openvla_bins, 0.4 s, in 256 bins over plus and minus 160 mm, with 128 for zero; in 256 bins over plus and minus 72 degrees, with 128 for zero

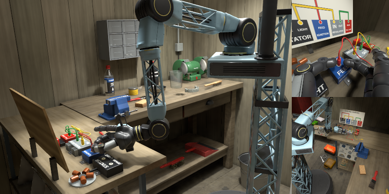R -212 196 1060, -96 26 12, 6 -25 97, 16, tips 0 -22 157, 30 101 174, 0 18 159, -30 107 171. Base. Camera 510, -4 -97 -25

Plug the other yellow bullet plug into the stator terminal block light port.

124 99 147 129 126 98 41 128 128 128 128 138 120 128 128 128 128 132 124 128 128 128
